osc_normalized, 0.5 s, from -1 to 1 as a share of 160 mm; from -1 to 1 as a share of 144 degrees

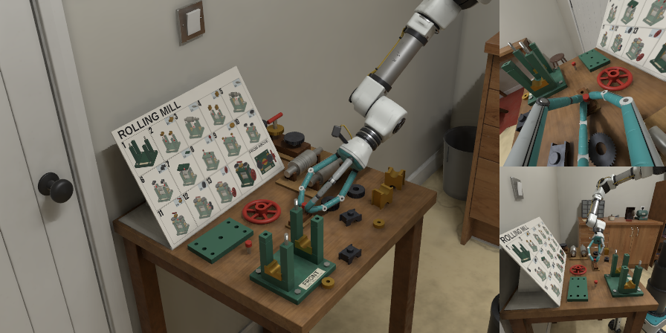R 494 -155 42, 51 70 -50, 30 -69 -65, 9, tips 0 -5 200, 17 11 202, -6 5 199. Base. Camera 198 1083 972, 28 -79 -54, -95 -30 -6

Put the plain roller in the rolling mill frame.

[0.000, 0.000, 0.000, 0.000, 0.000, 0.000, 0.78, 0.000, -0.019, 0.004, 0.060, 0.034, 0.003, -0.024, -0.002, 0.004, 0.000, 0.000, 0.000]
